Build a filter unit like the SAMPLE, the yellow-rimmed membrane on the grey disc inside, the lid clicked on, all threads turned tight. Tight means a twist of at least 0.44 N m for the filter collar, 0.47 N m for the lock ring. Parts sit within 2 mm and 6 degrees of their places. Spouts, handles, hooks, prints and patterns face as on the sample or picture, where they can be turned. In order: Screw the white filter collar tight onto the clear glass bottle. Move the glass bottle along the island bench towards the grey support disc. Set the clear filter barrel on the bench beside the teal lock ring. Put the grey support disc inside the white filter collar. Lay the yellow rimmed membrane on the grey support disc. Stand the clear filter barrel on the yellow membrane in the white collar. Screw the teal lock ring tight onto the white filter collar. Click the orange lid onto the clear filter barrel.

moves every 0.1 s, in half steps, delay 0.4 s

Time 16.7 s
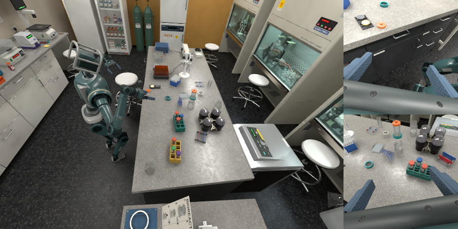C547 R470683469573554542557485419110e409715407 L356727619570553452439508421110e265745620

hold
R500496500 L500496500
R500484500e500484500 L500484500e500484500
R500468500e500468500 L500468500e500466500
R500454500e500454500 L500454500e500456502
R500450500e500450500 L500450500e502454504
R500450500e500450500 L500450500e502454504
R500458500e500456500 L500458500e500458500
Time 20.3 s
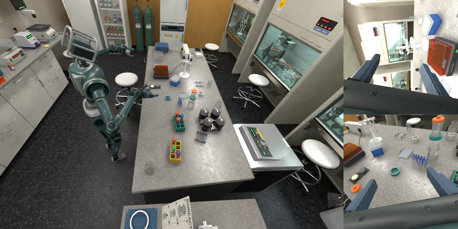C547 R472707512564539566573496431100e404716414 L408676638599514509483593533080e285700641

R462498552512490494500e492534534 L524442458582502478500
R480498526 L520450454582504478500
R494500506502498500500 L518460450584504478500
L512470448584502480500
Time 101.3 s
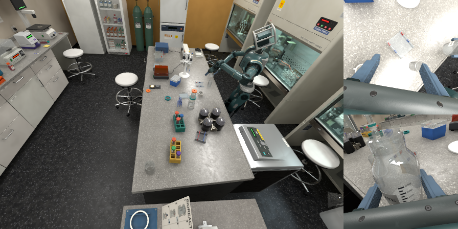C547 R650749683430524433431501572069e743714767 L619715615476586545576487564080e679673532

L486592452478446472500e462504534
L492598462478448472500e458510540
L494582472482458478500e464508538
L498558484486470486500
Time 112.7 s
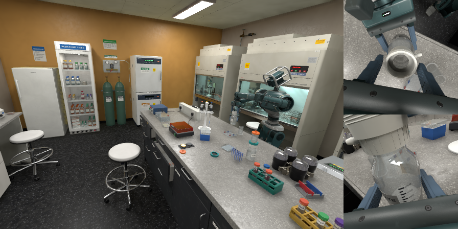C516 R688646698457524413410501544069e747611808 L693622701500600500562500421068e714561630

L500498500502390501500
L500500500502390501500
L500500500502390501500e505480504
L500498500502390501500
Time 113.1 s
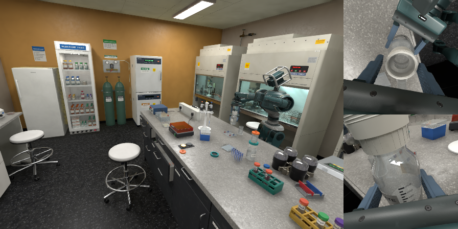C516 R688646698457524413410501544069e747611808 L693622701500600500600500492068e714558630

L500498500502392501500
L500498500500392500500
L500500500500392500500
L500500500502390501500e508476507
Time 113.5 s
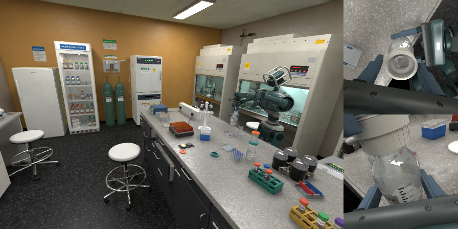C516 R688646698457524413410501544069e746610808 L693622701500600500565500576068e716554631

L500498500502390501500
L500498500502390501500
L500500500502390501500
L500500500502398501500
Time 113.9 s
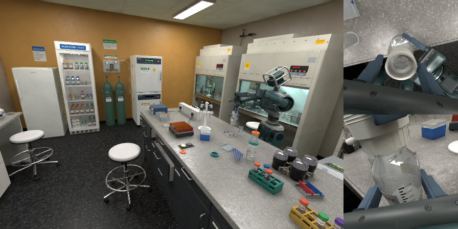C516 R688646698457524413410501544069e746610808 L693622701500600500500500600068e716551632

L500498500500438500500
L502498501500478500500
hold
hold
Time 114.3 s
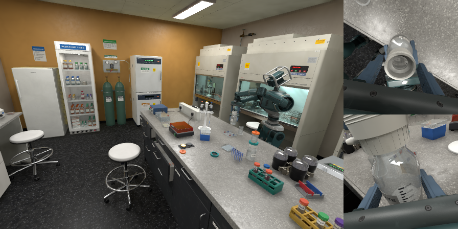C516 R688646698457524413410501544069e747611808 L693622701500600500426500567068e718546633

L500500500500502500482
hold
hold
hold
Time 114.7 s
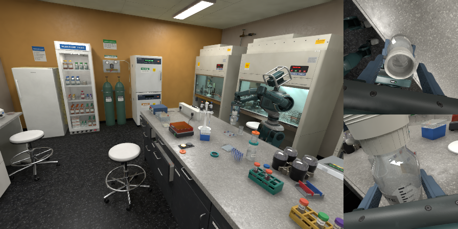C516 R688646698457524413410501544069e747611808 L693622701499600500410499543068e719544634

hold
hold
hold
L498500499500500500490
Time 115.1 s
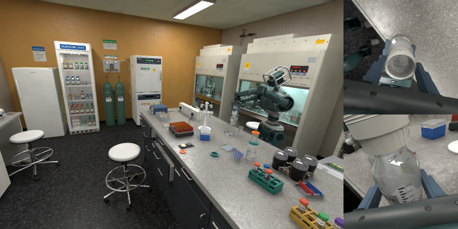C516 R688646698457524413410501544069e747611808 L693622701500600500410500544057e719545634

L498500499500508500500
L500500500500546500500
L500500500500586500500
L500502500498606499500
L500502500498610499500
L500502500499610502500
L500502500499608502500e496514494
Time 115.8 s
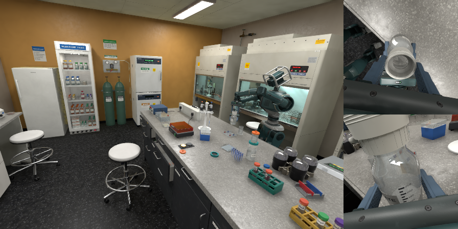C516 R688646698457524413410501544069e747611808 L693622701500600500423500564056e718546634

L498502499497610501500
L498502499497610501500
L499502497499610502500
L501502498499610502500
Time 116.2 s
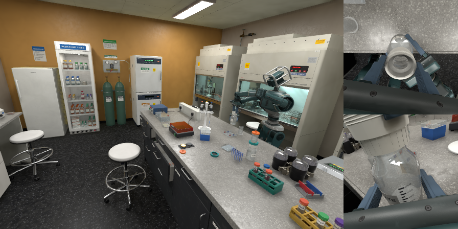C516 R688646698457524413410500544069e747611808 L693622702501600501494499600056e717551632

L501500498499610502500
L501502498499610502500
L499502497499610502500
L499502497499610502500e499506497
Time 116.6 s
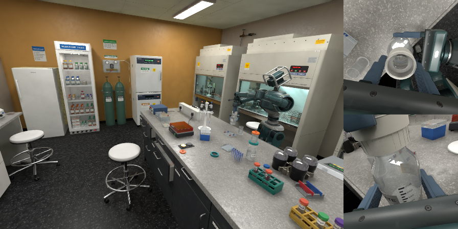C516 R688646698457525413410499544069e747611808 L693622702501600501570499571056e715555631

L499500497499610502500
L499500497499610502500
L499500497499610502500
L498500499499610502500
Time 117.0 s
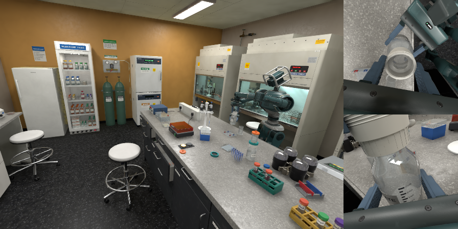C516 R688646698457525413410499544069e747611808 L693622702501600500600499497056e714559630

L498500499499610502500
L500500500500610500500
L500502500502610501500
L500502500502610501500
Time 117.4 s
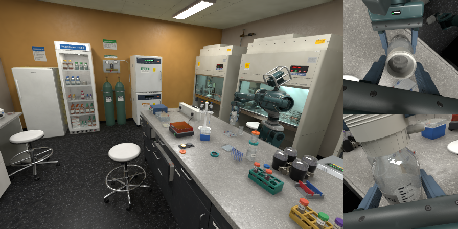C516 R688646698457525413410499544069e747611808 L693622701501600499565499424056e714561630

L500500500500610500500
L500500500500610500500e500506496
L500502500501610498500
L500502500501604498500
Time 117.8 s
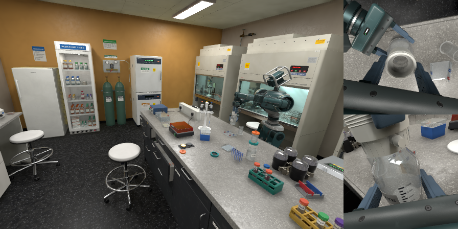C516 R688646698457525413410500544069e747611808 L693622701500600499488499401056e713564630

L500502500500566500500
hold
hold
hold
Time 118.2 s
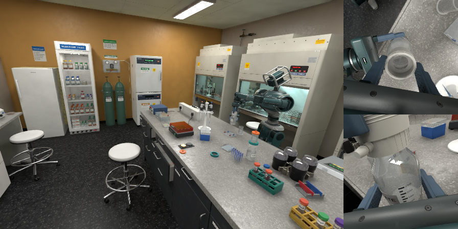C516 R688646698457525413410501544069e747610808 L693622701500600499419499441056e713566629

L499502502501500498511
hold
L502500501
hold
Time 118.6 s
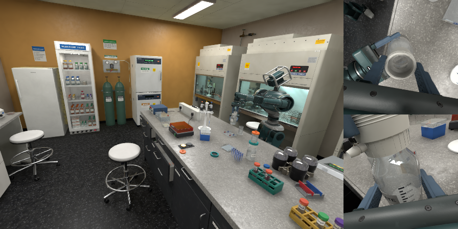C516 R688646698457525413410501544069e746610808 L693622701499600499409499458056e713566629

hold
hold
L500500500502476501500
L500500500501432503500
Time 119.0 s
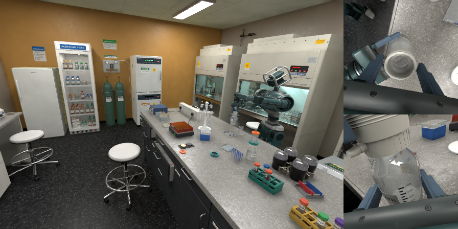C516 R688646698457524413410500544069e746610808 L693623701500600500409500458067e713567629

L500500500500400500500e502488501
L500500500500390500500
L500500500500390500500
L500498500502390501500
L500498500502392501500
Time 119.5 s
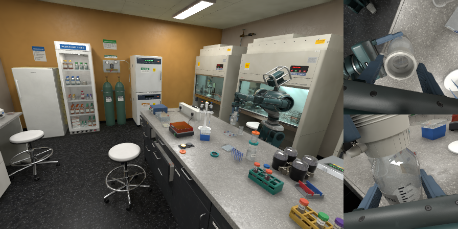C516 R688646698457524413410501544069e746610808 L693623701499600500422500438067e713566629

L500500500502390501500e503482503
L500500500502390501500
L500498500502392501500
L500500500500390500500
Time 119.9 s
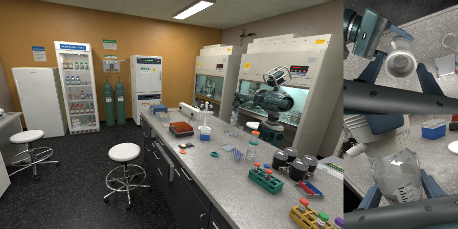C516 R688646698457524413410501544069e746610808 L693622701500600500493500400067e713564629

L500500500500390500500
L500500500502390501500
L500500500502392501500
L500500500502390501500e503482503
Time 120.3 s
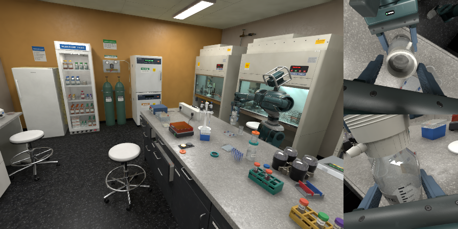C516 R688646698457524413410501544069e747611809 L693622701500600500569500427067e714561630

L500500500502390501500
L502500501502392501500
L502500501500392500500
L500498500500390500500
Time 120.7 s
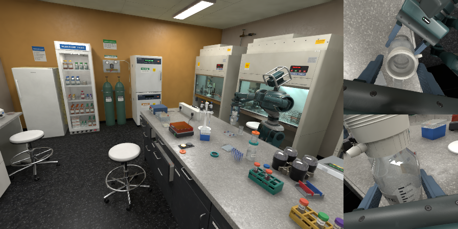C516 R688646698457524413410501544069e747611809 L693623701500600500600500501067e714559630

L498498499502390501500e507478505
L500500500502390501500
L500498500502390501500
L500498500502390501500
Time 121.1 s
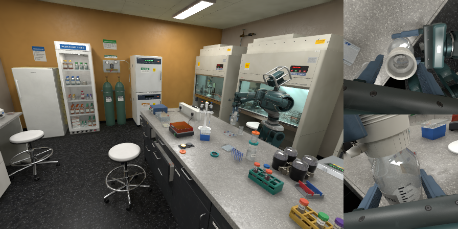C516 R688646698457524413410501544069e746610808 L693623701500600500567500574067e715556631

L500500500502390501500
L500500500500392500500
L502500501502392501500
L500500500502414501500e507478509
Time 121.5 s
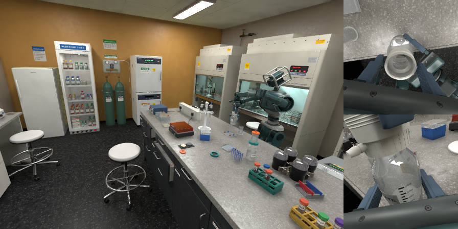C516 R688646698457524413410501544069e747611808 L693622701500600500490500600067e716551632

L500500500501458498500
hold
L500500500500500500500
hold
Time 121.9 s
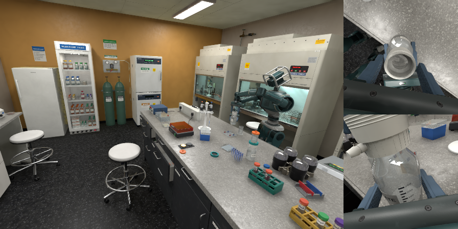C516 R688646698457524413410501544069e747611808 L693622701499600500420499560067e718547633

L500498500500500500483
hold
hold
hold
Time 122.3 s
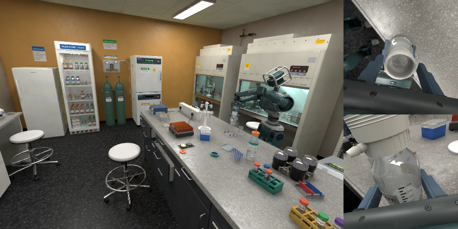C516 R688646698457524413410501544069e747611808 L693623701500600500410500544067e718546634

hold
L499500502499502502492
hold
L500500500502500501500
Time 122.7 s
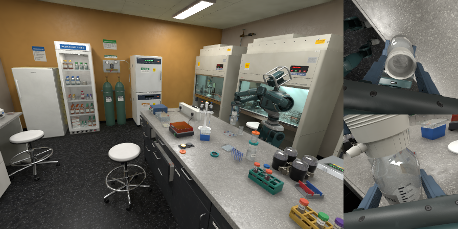C516 R688646698457524413410501544069e746611808 L693622701500600500410500544056e718546634

L500500500502522501500
L500502500500564500500
L499502502500594500500
L499502502500602500500
L500502500499602502500
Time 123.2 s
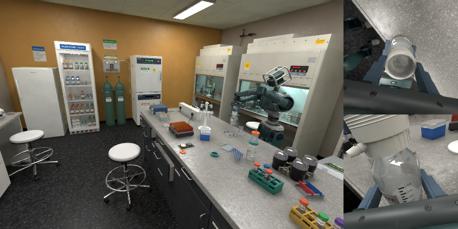C516 R688646698457524413410501544069e747611808 L693622701500600500411500546056e718546634

L500502500499602502500
L500502500499604502500
L500502500499604502500
L498502499497604501500
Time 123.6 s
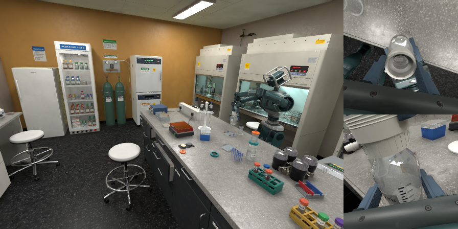C516 R689646698457524413410501544069e747611808 L693622701501600500461500592056e717550633

L498502499497602501500
L498502499499602502500
L501502498499602502500e499506497
L501502498499604502500
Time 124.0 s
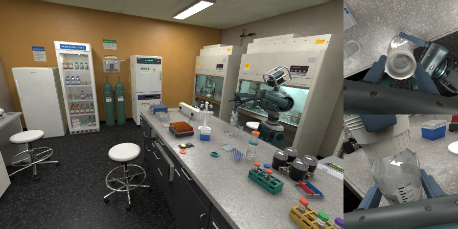C516 R688646698457524413410500544069e747611808 L693623701501600500537499593056e716554631

L500502500499604502500
L498502499499604502500
L498502499499602502500
L499502497499604502500
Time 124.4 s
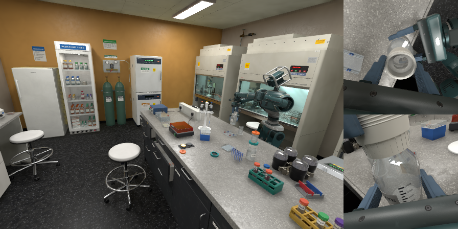C516 R688646698457524413410500544069e747611808 L693623701501600500591499541056e715557630

L501502498499604502500
L501502498499604502500
L498500499499602502500
L498502499499602502500
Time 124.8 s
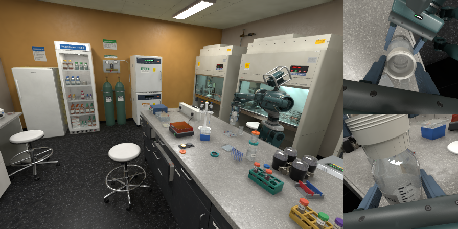C516 R688646698457525413410499544069e747611808 L693623702501600500590499456056e714561630

L500502500499604502500e500500500
L500500500499604502500
L500500500500604500500
L500502500500592500500
